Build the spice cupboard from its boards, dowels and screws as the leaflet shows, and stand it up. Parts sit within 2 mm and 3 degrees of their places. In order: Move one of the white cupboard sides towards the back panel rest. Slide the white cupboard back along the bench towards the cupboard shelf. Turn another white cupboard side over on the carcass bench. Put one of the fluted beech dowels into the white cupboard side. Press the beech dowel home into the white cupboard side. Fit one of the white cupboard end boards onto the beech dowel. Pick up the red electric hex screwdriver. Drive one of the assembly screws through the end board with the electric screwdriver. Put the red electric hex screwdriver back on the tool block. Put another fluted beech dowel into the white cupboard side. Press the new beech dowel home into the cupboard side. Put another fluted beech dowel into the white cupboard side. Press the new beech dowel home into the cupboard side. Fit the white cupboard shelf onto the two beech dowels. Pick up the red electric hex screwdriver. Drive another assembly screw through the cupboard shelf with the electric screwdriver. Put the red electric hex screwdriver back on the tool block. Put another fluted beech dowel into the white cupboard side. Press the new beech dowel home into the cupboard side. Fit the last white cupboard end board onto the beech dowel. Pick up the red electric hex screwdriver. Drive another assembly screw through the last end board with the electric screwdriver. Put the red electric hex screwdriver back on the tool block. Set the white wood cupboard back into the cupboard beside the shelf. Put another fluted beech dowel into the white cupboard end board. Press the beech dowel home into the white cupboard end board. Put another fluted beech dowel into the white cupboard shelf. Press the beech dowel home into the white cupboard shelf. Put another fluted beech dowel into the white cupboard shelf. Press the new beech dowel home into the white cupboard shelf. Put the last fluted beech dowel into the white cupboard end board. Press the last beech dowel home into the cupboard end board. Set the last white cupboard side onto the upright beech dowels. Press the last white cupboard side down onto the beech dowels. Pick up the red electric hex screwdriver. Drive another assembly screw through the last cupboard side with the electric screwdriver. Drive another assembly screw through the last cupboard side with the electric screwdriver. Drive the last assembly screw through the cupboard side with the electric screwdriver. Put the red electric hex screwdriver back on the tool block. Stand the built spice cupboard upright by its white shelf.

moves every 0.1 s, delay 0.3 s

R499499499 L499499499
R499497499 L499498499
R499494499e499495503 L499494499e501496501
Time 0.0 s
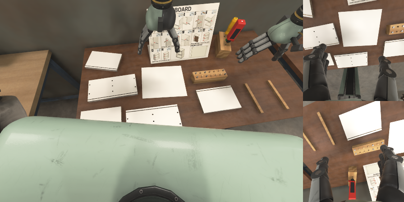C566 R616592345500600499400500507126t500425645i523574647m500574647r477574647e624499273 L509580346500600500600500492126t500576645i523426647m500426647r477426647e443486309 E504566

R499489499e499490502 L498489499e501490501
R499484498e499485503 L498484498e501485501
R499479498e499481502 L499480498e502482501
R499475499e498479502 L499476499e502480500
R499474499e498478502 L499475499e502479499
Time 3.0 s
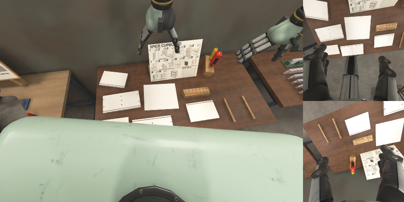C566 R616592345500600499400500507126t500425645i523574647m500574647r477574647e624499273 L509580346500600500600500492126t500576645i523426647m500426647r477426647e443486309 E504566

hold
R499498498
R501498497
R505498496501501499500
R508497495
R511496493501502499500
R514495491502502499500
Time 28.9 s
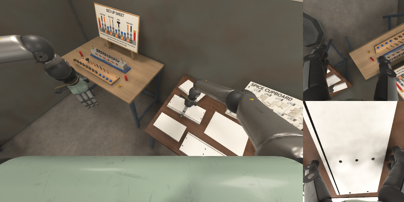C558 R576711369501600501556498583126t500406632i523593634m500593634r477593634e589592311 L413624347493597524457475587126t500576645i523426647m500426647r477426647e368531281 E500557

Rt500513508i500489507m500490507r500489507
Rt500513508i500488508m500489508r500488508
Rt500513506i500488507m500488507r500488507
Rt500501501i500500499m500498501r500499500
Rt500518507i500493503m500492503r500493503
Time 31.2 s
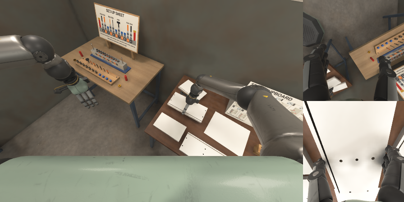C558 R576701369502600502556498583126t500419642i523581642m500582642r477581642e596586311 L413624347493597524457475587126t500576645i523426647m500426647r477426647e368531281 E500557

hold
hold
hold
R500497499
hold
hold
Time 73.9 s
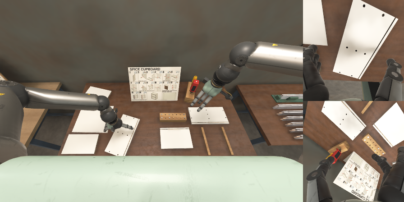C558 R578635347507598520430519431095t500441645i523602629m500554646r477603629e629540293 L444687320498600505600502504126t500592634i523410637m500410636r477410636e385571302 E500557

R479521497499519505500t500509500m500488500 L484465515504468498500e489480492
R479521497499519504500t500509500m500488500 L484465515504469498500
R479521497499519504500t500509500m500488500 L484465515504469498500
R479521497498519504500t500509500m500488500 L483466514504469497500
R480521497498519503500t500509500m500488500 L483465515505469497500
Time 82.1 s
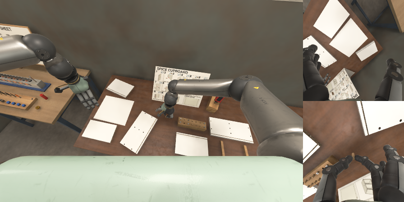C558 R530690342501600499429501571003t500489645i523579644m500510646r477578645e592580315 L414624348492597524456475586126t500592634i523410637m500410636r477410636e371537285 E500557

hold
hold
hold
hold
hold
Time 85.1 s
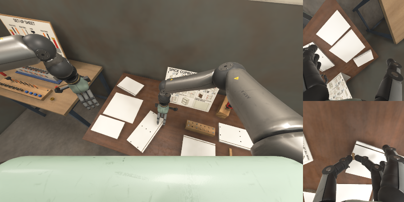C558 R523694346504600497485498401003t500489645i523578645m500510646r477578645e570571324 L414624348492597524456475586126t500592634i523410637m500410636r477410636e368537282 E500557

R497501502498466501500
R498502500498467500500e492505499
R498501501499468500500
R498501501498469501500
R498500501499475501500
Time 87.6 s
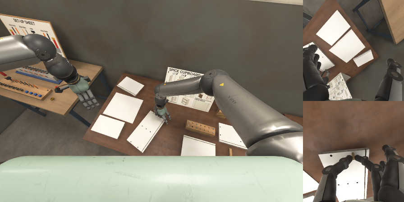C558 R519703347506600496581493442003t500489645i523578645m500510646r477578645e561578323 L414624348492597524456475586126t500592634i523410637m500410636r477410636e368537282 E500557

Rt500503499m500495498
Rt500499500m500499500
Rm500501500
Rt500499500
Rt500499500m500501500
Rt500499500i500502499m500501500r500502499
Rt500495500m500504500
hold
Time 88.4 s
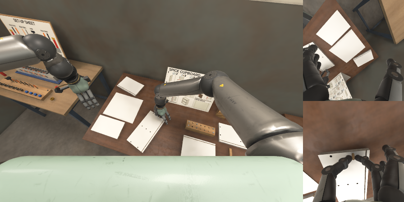C558 R519704346506600495581493442007t500487645i523578645m500511646r477578645e561579322 L414624348492597524456475586126t500592634i523410637m500410636r477410636e368537282 E500557

Rt500497500i500505498r500505498
Ri500512494m500502500r500513493
R502496499501500501500t500499500i500514492r500516490
R502491499502500503500i500513491r500516490
R503487499503500504500i500512491r500512492
R502487498503500504500i500510493
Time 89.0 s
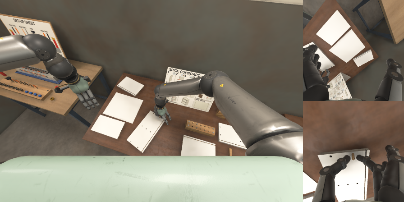C558 R519704346505600496581493442014t500483645i523586641m500515646r477587640e561579322 L414624348492597524456475586126t500592634i523410637m500410636r477410636e368537282 E500557

R501491498502500503500r500503497
R501495499r500502498
Rr500503497
Ri500502498
Rr500504496
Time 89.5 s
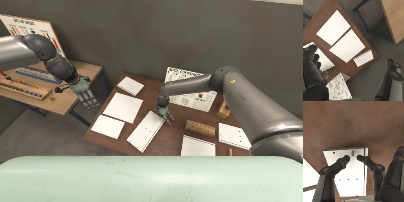C558 R519698346500600500582500442016t500482645i523602630m500516646r477600632e569575323 L414624348492597524456475586126t500592634i523410637m500410636r477410636e368537282 E500557

Rr500503497
Rt500502500i500502498m500499500
R503500498t500505500m500495500
R504500497
R504500496t500505500m500495500
R503500496t500505500m500495500
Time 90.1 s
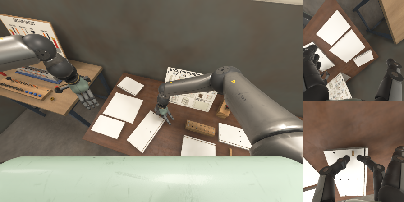C558 R519698346500600500582500442015t500482645i523601631m500516646r477599632e569575323 L414624348492597524456475586126t500592634i523410637m500410636r477410636e368537282 E500557

R503503497t500505500m500495500
R502507498t500505500m500495500
R501509499m500498500
R501510498t500510496i500501499m500485493r500502498
R503512497t500522487i500499501m500465477r500499500
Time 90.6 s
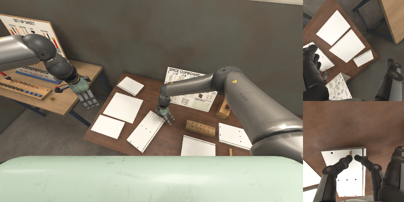C558 R521700345500600500581500442000t500490645i523600632m500508647r477599632e570576323 L414624348492597524456475586126t500592634i523410637m500410636r477410636e368537282 E500557

R504514497t500533476i500496503m500452456r500497502e498514495
Rt500532475i500492506m500453454r500494505
R506510495t500525482m500458464r500492506
Rt500519488i500493505m500464473r500491506
Rt500520487i500493504m500461469r500493504
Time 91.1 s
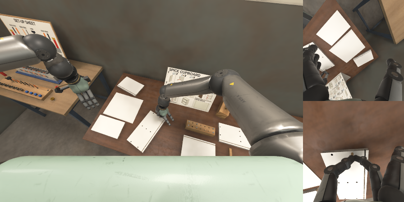C557 R520702347499600501582501442000t500496642i523598633m500506646r477595635e570578323 L414624348492597524456475586126t500592634i523410637m500410636r477410636e368537283 E500557

Rt500530477i500493504m500451451r500498501
Ri500493504
R505507496t500530478i500495503m500452452r500501499
R505500495t500521487i500501499m500461468r500504497
R505491496t500500499i500512492m500487491r500510493
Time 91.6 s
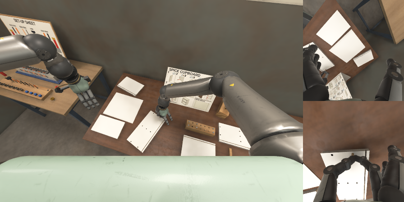C557 R520703347499600501581502442000t500496641i523587641m500506646r477584643e570579323 L414624348492597524456475586126t500592634i523410637m500410636r477410636e368537283 E500557

R503479498t500485504i500517489m500510500r500513491
R501471499t500484504i500513491m500513501r500512491
R501470499i500510492r500509493
R500470499
R500476499
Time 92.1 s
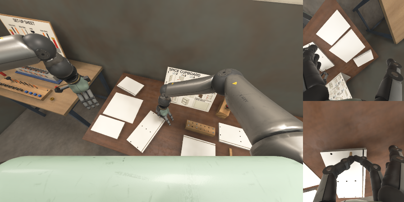C558 R521698345499600500582500442000t500493641i523593637m500506645r477594636e572576322 L414624348492597524456475586126t500592634i523410637m500410636r477410636e368537282 E500557

R501484499
R501492499
hold
R501499499
hold
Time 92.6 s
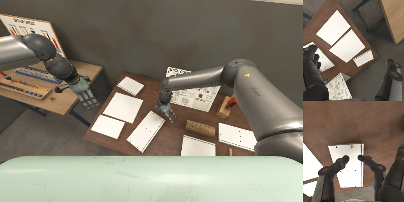C558 R521685345500600500581500442020t500480645i523602629m500518647r477602629e576568324 L414624348492597524456475586126t500592634i523410637m500410636r477410636e368537282 E500557

hold
hold
hold
R500500499
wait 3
B500500498
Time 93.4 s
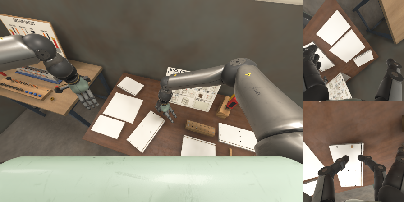C558 R520685345500600500582500442021t500480645i523602629m500518647r477602629e576567324 L414624348492597524456475586126t500592634i523410637m500410636r477410636e368537282 E500557

B500500491
B500500480
B500500470
B500500460
B501500451
B501500443
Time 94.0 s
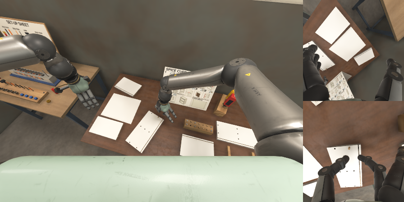C558 R521685345500600500582500442021t500480645i523602629m500518647r477602629e575567325 L414624348492597524456475586126t500592634i523410637m500410636r477410636e368537281 E500557

B500500437
B500500431
B501500426
B501500424
B500500421
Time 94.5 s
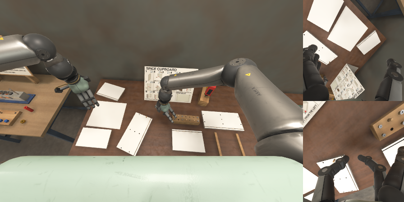C558 R521685345500600500581500442021t500480645i523602629m500518647r477602629e574567326 L414624348492597524456475586126t500592634i523410637m500410636r477410636e367537278 E500557

B500500421
B501500421
B501500425
R501499499 B500500427
B500500432
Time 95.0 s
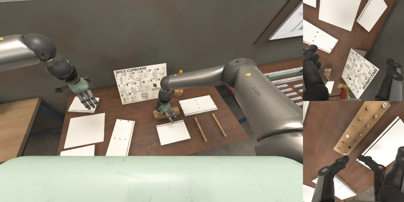C558 R520685345500600500581500442021t500480645i523602629m500518647r477602629e573567326 L414624348492597524456475586126t500592634i523410637m500410636r477410636e366537278 E500557

B501500439
B501500448
B500500456
B500500465
B500500475
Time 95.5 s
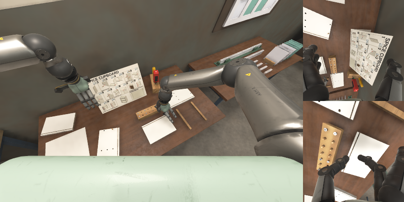C558 R520685345500600500582500442021t500480645i523602629m500518647r477602629e574567326 L413624348492597524456475586126t500592634i523410637m500410636r477410636e366537280 E500557

B500500485
hold
hold
R507493499501504500500 L509505497t500499501i500501501m500501501 B500500500
R516485500502509500500 L520513494499499499500i500501500r500501501
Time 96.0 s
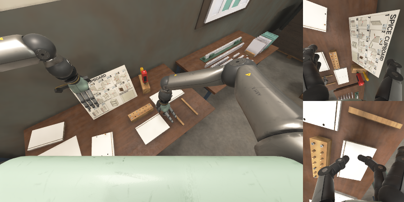C558 R520685345500600500582500442021t500480645i523602629m500518647r477602629e576567324 L413624348492597524456475586126t500592634i523410637m500410636r477410636e367537282 E500557

R528477501503515500500 L533521492497498499500
R535471501503520500500 L542527490497498499500r500501501
R540465501504523500500 L547533488497498499500
R542463501504524500500 L549535487496498498500e532512538
R543460501504526500500 L550536486496498498500e537515539
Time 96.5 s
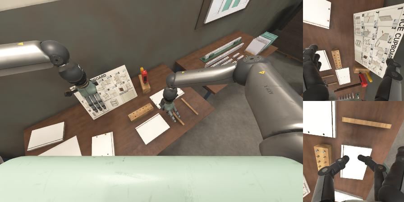C558 R529677346500600503570502429021t500480645i523602629m500518647r477602629e585564323 L424631346493598521454478586126t500591635i523411637m500411637r477410637e372538289 E500557

R544460501504526500500 L549535486497498498500e539519536
R543460501505525501500 L550536486496498498500
R543462500505525501500 L549536487496498498500
R543461501505526502500 L550536487497498497500
R544461501505525502500 L550536487497498498500
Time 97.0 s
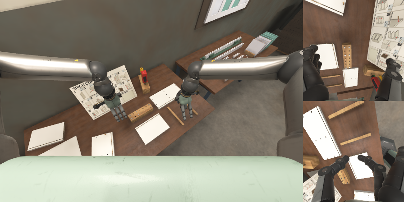C558 R551657347503599511530509405021t500480645i523602629m500518647r477602629e607553314 L450652339495599513450486586126t500591635i523411637m500411637r477411637e389546309 E500557

R543461500505525502500e528482469 L549535487496498498500e546530516
R541462500505525503500e523477470 L549536487496498498500e546529512
R536466501505521503500e519481472 L547536487497498498500e547529508
R529472500504517502500 L547535487497498498500
R521479500503513502500 L543532488497498498500
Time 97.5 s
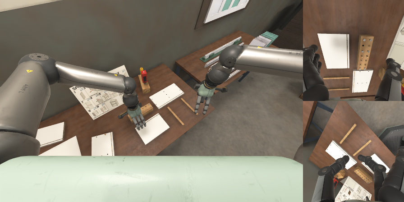C558 R575636348506598519482520404021t500480645i523602629m500518647r477602629e626543297 L477672332498600505446494584126t500591635i523411637m500411637r477411637e413561321 E500557

R512486500502509501500e505494491 L536527490497499498500
R505493500e501495498 L526520493498499498500
Re499496501 L516512495499499499500
L507505497
hold
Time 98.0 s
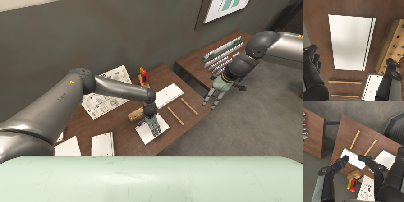C558 R587624350507597524457524413021t500480645i523602629m500518647r477602629e633537285 L501690326501600498443502582126t500591635i523411637m500411637r477411637e438579322 E500557

hold
hold
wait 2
L498499500
R497498498 L496500500
hold
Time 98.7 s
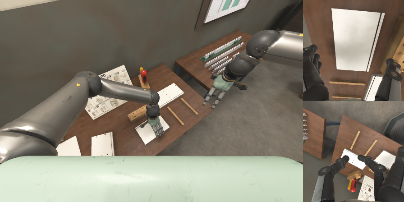C558 R587624350508597523457524413021t500480645i523602629m500518647r477602629e633536285 L504691325501600498443502582126t500591635i523411637m500411637r477411637e441580322 E500557

hold
R499499499
hold
L500502499
L500510500
L500519500500500499500
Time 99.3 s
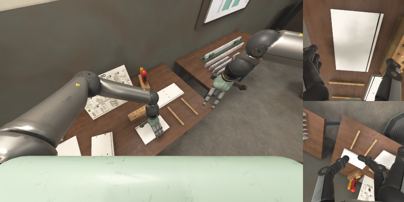C558 R587624349508597523457524413021t500480645i523602629m500518647r477602629e633536285 L503691326501600498443502582126t500591635i523411637m500411637r477411637e440580322 E500557

L500527500
L500529500501500499500
L500524500
L499518499
L499514498
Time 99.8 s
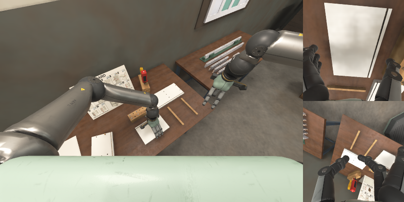C558 R587624349508597523457524413021t500480645i523602629m500518647r477602629e633536285 L504701326502600498443503582126t500591635i523411637m500411637r477411637e442585320 E500557

L499510499
L499504499
hold
hold
Lt500498502i500499500m500503502r500502501
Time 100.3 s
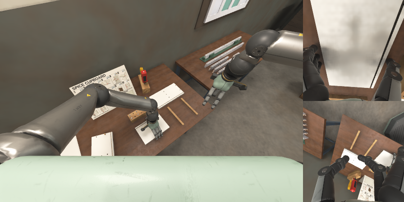C558 R587624349508597523457524413021t500480645i523602629m500518647r477602629e633536285 L504710326502600499443502582126t500591635i523411637m500411637r477411637e445591317 E500557

Lt500494504i500503502m500506504r500505503
Lt500491506i500506505m500509506r500508506
Lt500488507i500510507m500511507r500510507
Li500511507m500512506r500511507
Lt500500499i500512506m500501500r500506503
Lt500495503i500502501m500505502r500504502
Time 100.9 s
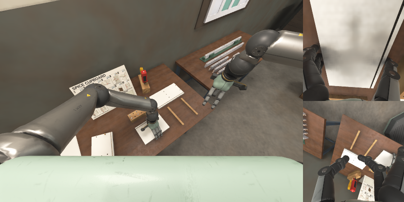C558 R587624349508597523457524413021t500480645i523602629m500518647r477602629e633536285 L504710326502600499443502582126t500586639i523414639m500417641r477416640e445591317 E500557

Lt500476510i500509503m500513505r500512504
Lt500456513i500517506m500523508r500521507
Lt500448511i500524507m500527508r500526507
Lm500528508
Lt500449510r500527508
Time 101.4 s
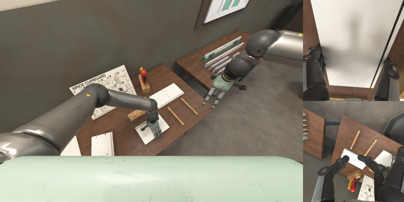C557 R587624350508597523457524413021t500480645i523602629m500518647r477602629e633536285 L504710326502600499443503582126t500585640i523420643m500420643r477420643e445591317 E500557

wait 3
Lt500457511i500520507m500524508r500523508
Lt500483507i500508503m500510504r500509504
Lt500500499i500499500m500499500r500500499
Lr500500499
L499501499t500500499i500499500m500499500r500499500
Lt500500501i500500499m500500499r500499500
Lt500502499i500499498m500499498r500498499
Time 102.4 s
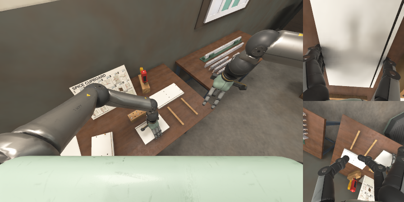C558 R587624350508597523457524413021t500480645i523602629m500518647r477602629e633536285 L504710326502600499443502582126t500585639i523418642m500418642r477419642e445591317 E500557

Lt500505497i500495495m500495496r500495496
Li500493495m500494495
Lt500503498i500495497m500496497
Lt500499500i500499500m500499500r500499500
Lm500502501r500501501
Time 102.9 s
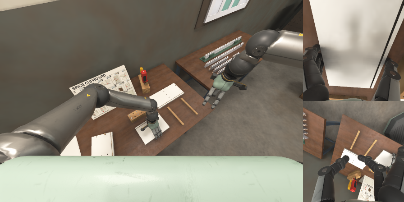C558 R587624349508597523457524413021t500480645i523602629m500518647r477602629e633536285 L504710326502600499443502582126t500588637i523415639m500415640r477415640e445591317 E500557

Li500502502
L499498499i500502502
L499497499
Lt500500501
hold
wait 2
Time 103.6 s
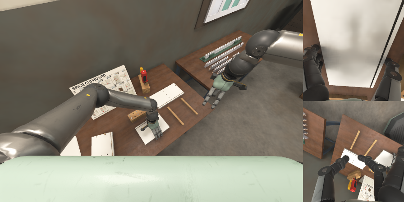C558 R587624349508597523457524413021t500480645i523602629m500518647r477602629e633536285 L504709326502600499443502582126t500588637i523414639m500415639r477413639e445591317 E500557

Lt500497502i500502501m500498499r500502501
Lt500493504i500506504m500501502r500505504
Lt500490506i500509506m500505504r500509506
Lt500495503i500511506m500509506r500511506
Lt500499500i500501500m500511507r500505502
Lt500498501i500503501m500501500
Lt500483507i500510504m500504501r500509503
Lt500464512i500520508m500513505r500518507
